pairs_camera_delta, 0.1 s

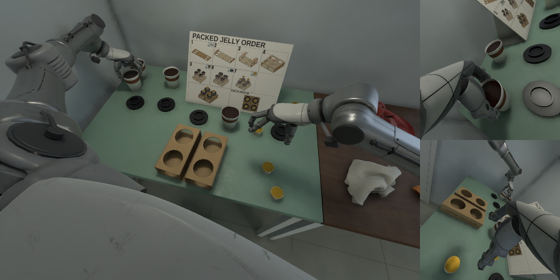R 187 -17 586, -12 48 87, -88 -46 13, 104, tips 9 -10 133, 26 107 136, 7 112 136, -11 44 71. L -382 -310 895, -1 54 84, -85 44 -29, 68, tips 12 -8 134, 26 -92 136, 6 -93 136, -11 -43 65. Base. Head 28 57. Camera 667, 0 -54 -84

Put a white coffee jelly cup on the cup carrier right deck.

R: position x=+0 y=+0 z=-1 rotation rx=+0.1 ry=+0.0 rz=+0.0 thumb thumb_x=+0 thumb_y=+0 thumb_z=+0 index index_x=+0 index_y=+5 index_z=-2 middle middle_x=+0 middle_y=+0 middle_z=+0 ring ring_x=+0 ring_y=+0 ring_z=+0 | L: position x=+16 y=+1 z=-28 rotation rx=+0.4 ry=+1.2 rz=+1.9 grip=-14 thumb thumb_x=+1 thumb_y=-8 thumb_z=+0 index index_x=+0 index_y=+3 index_z=+0 middle middle_x=+0 middle_y=+5 middle_z=+0 ring ring_x=+0 ring_y=-1 ring_z=-2 | base forward=+0 left=+0 turn_left=+0.0
